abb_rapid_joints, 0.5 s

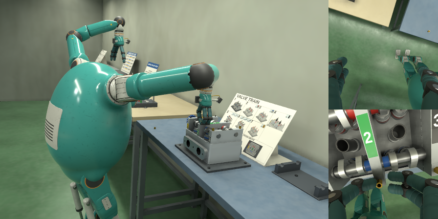R joints 96 96 -81 120 105 -84 158, 367 -340 1033, 0 0 -100, -40 -92 0, 17, tips 0 -19 131, 12 15 131, -12 15 130. L joints 166 97 -130 94 -60 111 -68, 337 431 1255, 0 0 -100, 0 -100 0, 126, tips 0 75 145, 12 -74 147, -12 -74 147. Torso joints 483. Base. Camera -559 -1203 1400, 61 76 -24, 79 -61 7
T_ROB_R: MoveAbsJ [95.6,95.7,-81.1,120.2,105.3,-84.1,157.7], vmax, fine, tool0;
T_ROB_R: g_MoveTo 16.8;
T_ROB_R: Set_thumb [0.0,-19.0,131.1];
T_ROB_R: Set_index [11.5,15.1,130.5];
T_ROB_R: Set_middle [-11.5,14.7,130.2];
T_ROB_L: MoveAbsJ [165.9,97.2,-130.5,93.9,-60.0,110.7,-67.7], vmax, fine, tool0;
T_ROB_L: g_MoveTo 126.1;
T_ROB_L: Set_thumb [0.0,75.1,145.5];
T_ROB_L: Set_index [11.5,-74.0,146.5];
T_ROB_L: Set_middle [-11.5,-74.0,146.5];
Set_torso [483.4];
Set_base [0.0,0.0,0.0];

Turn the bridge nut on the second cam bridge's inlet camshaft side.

T_ROB_R: MoveAbsJ [96.2,91.2,-80.2,119.8,105.0,-84.6,162.3], vmax, fine, tool0;
T_ROB_R: g_MoveTo 14.1;
T_ROB_R: Set_thumb [0.0,-15.7,129.7];
T_ROB_R: Set_index [11.5,15.0,130.8];
T_ROB_R: Set_middle [-11.5,15.1,130.1];
T_ROB_L: MoveAbsJ [165.8,97.3,-130.5,93.8,-60.0,110.7,-67.8], vmax, fine, tool0;
Set_base [0.3,-0.2,0.0];
